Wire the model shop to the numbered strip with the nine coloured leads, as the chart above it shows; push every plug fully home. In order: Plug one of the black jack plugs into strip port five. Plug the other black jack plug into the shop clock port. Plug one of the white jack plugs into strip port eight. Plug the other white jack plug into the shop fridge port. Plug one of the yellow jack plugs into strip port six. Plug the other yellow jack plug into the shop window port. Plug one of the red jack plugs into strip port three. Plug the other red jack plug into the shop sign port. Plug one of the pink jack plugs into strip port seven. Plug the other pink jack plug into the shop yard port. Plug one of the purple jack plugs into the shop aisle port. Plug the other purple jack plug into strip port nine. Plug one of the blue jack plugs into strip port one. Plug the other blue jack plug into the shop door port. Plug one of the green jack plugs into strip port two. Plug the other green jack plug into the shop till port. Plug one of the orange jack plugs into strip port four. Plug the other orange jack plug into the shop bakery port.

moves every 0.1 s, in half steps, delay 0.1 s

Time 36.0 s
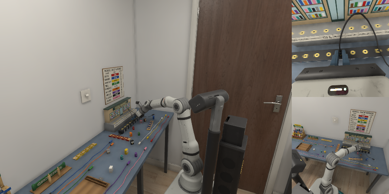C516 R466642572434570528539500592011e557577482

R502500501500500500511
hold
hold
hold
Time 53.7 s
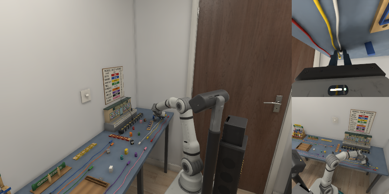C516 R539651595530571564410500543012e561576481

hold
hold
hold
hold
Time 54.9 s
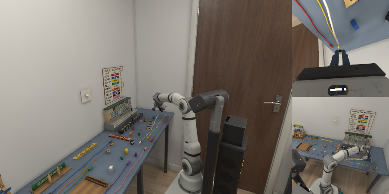C516 R537624593520579558421478557010e565574475

R495392490498518532500
R495392490498520532500
R493394488497518534500
R492394490497518534500
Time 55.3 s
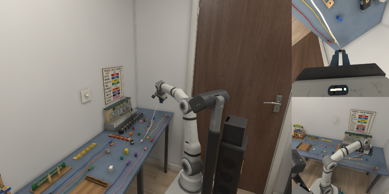C516 R536604591510583555435463566010e566574474

R491394492497518534500
R484404495497516534500
R471426500494516534500
R454452509491514532500
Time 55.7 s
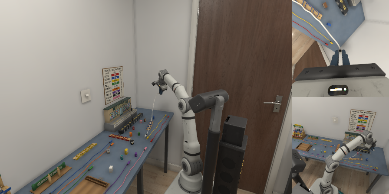C516 R532580590493585553458450576010e564576482

R431486522489514531500
R418510528488514533500
R408516524487512532500
R411508516487512532500
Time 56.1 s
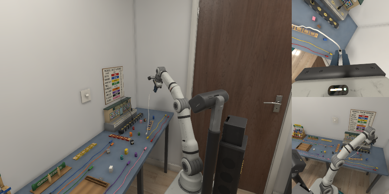C516 R515580594478586546478449583010e558581495

R418496502487512532500
R428488490488512533500
R440496485487512532500
R449518491485514531500
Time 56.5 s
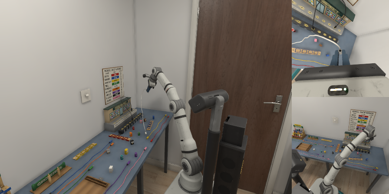C516 R499579593463583541498455589010e553584500

R453550506483514530500
R458576518482514529500
R459592526480514528500
R461596527478516526500
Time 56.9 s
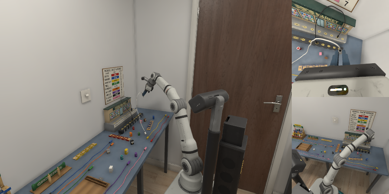C516 R490594596449579535516469594010e555582497

R462596526479516525500
R465594525480514523500
R472586518484514521500
R480580513485514519500
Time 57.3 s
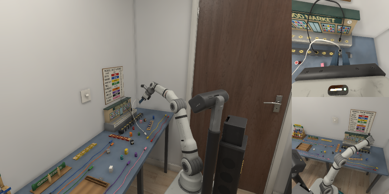C516 R482614601440574530531487594010e555583499

R485572509486512517500
R488568507487510513500
R492560505492506509500
R494552501497504505500
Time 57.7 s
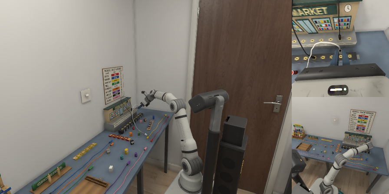C516 R480627603435570529538498592010e555583500

R497542501498502503500
R498528499
R502514501
hold
